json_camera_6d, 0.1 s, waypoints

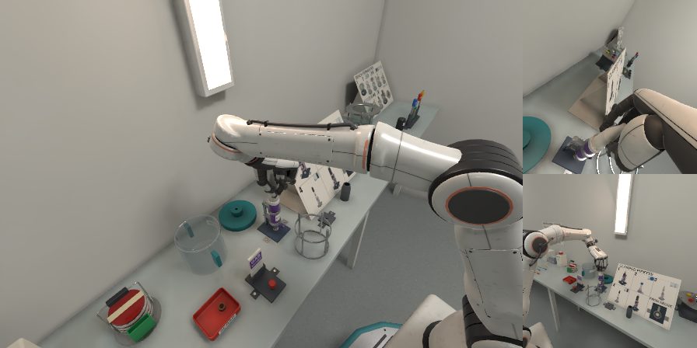R 40 50 748, 9 79 61, 70 -49 52, 2, tips 9 55 172, 38 85 178, 6 73 172, -14 61 80, -31 60 72. Base. Camera 702, -9 -79 -60
{"arm": {"position": [0.040, 0.050, 0.748], "rotation": [-0.707, -0.377, 0.598, 0.701, -0.487, 0.522], "gripper": 0.002, "thumb": [0.009, 0.055, 0.172], "index": [0.038, 0.085, 0.178], "middle": [0.006, 0.073, 0.172], "ring": [-0.014, 0.061, 0.080], "little": [-0.031, 0.060, 0.072]}, "base": [0.000, 0.000, 0.000]}

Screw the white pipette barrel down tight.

{"arm": {"position": [0.039, 0.050, 0.749], "rotation": [-0.707, -0.379, 0.597, 0.701, -0.484, 0.523], "gripper": 0.000, "thumb": [0.036, 0.096, 0.151], "index": [0.029, 0.058, 0.167], "middle": [0.007, 0.062, 0.166], "ring": [-0.015, 0.061, 0.080], "little": [-0.030, 0.058, 0.073]}, "base": [0.000, 0.000, 0.000]}
